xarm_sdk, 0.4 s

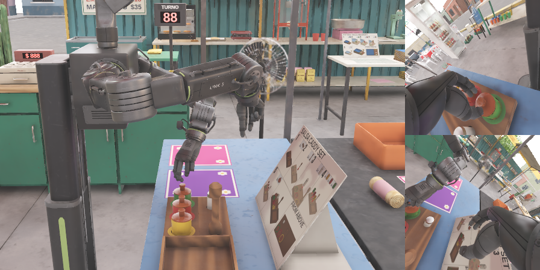R 451 -252 321, 0 0 -100, 34 94 0, 44, tips 13 11 104, 20 67 105, 5 68 105, -8 34 56, -17 33 50. L 280 -108 127, -3 5 -100, 48 88 3, 28, tips 12 -18 105, 20 -59 105, 6 -60 105, -9 -35 54, -18 -34 48. Base. Camera 294 -1385 670, 4 95 -31, 100 -4 0
right.set_servo_cartesian([451.1, -252.0, 320.6, 180.0, 0.0, 160.1])
right.set_gripper_position(468)
right.move_thumb(12.7, 10.6, 104.4)
right.move_index(19.8, 67.4, 105.0)
right.move_middle(4.9, 67.7, 105.4)
right.move_ring(-8.1, 33.7, 55.6)
right.move_little(-17.4, 33.0, 50.2)
left.set_servo_cartesian([280.1, -108.1, 127.5, 178.4, -2.7, 151.4])
left.set_gripper_position(300)
left.move_thumb(12.0, -18.5, 104.8)
left.move_index(19.9, -59.3, 104.9)
left.move_middle(5.6, -59.7, 104.8)
left.move_ring(-8.9, -35.1, 53.9)
left.move_little(-18.3, -34.3, 48.2)
base.move(0.0, 0.0, 0.0)

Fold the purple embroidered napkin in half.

right.set_servo_cartesian([451.1, -251.7, 320.6, 180.1, 0.0, 160.1])
right.set_gripper_position(469)
right.move_thumb(12.0, 10.2, 104.5)
right.move_ring(-8.1, 33.8, 55.0)
right.move_little(-17.3, 33.0, 50.3)
left.set_servo_cartesian([300.5, -73.1, 129.0, 178.4, -2.3, 168.4])
left.set_gripper_position(305)
left.move_thumb(12.2, -18.1, 104.1)
left.move_index(19.9, -59.4, 104.9)
left.move_middle(5.7, -60.0, 104.6)
left.move_ring(-8.9, -34.1, 54.9)
left.move_little(-18.3, -33.3, 49.5)
